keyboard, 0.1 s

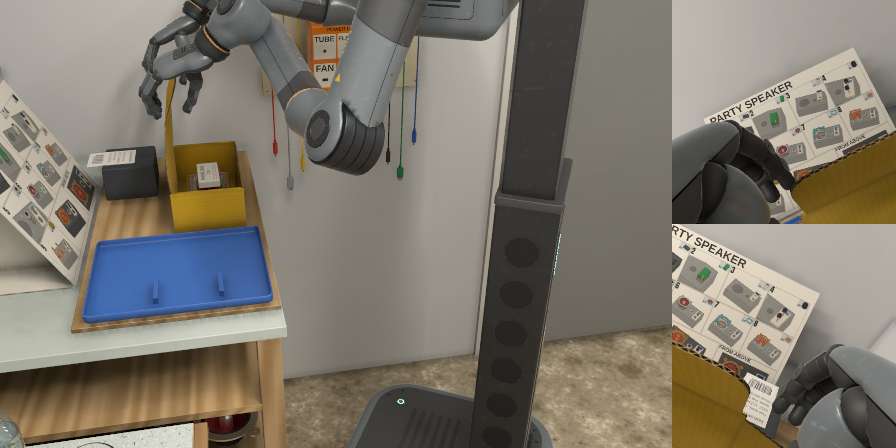R -363 444 1507, -1 97 -24, -99 -4 -14, 36, tips 16 21 124, 26 73 125, 6 73 124, -15 73 121. L -301 414 1239, -19 96 22, 96 15 22, 36, tips 16 -21 123, 26 -73 124, 6 -72 124, -15 -73 121. Base. Camera 1490, 0 47 88, 100 1 0

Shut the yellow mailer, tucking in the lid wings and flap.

R> x1 L> a2 f12 s12 l2 x1
